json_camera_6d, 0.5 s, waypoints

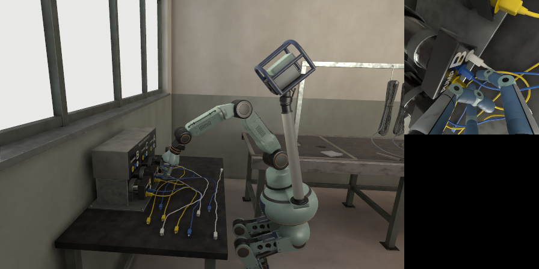R -214 220 1347, -46 86 24, 89 46 5, 28, tips 0 29 102, 17 9 146, -16 9 147. Base. Camera 599, 3 -97 -24
{"arm": {"position": [-0.214, 0.220, 1.347], "rotation": [0.069, -0.233, 0.970, 0.887, 0.458, 0.047], "gripper": 0.028, "thumb": [0.000, 0.029, 0.102], "index": [0.017, 0.009, 0.146], "middle": [-0.016, 0.009, 0.147]}, "base": [0.000, 0.000, 0.000]}

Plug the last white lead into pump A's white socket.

{"arm": {"position": [-0.167, 0.191, 1.364], "rotation": [0.241, -0.216, 0.946, 0.865, 0.490, -0.109], "gripper": 0.028, "thumb": [0.000, 0.029, 0.102], "index": [0.017, 0.009, 0.146], "middle": [-0.016, 0.010, 0.147]}, "base": [0.000, 0.000, 0.000]}
